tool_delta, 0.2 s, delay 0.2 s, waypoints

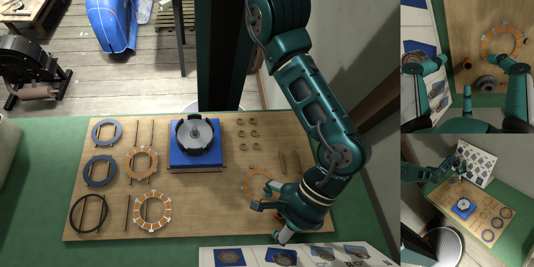R 195 563 76, 0 100 0, 47 0 88, 88, tips 0 -53 153, 45 26 153, -45 26 152. Base. Camera 1450, -1 89 46, 100 1 0

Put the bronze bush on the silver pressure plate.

R501502516500500500466t500519500i484491500m516491500 B500500501
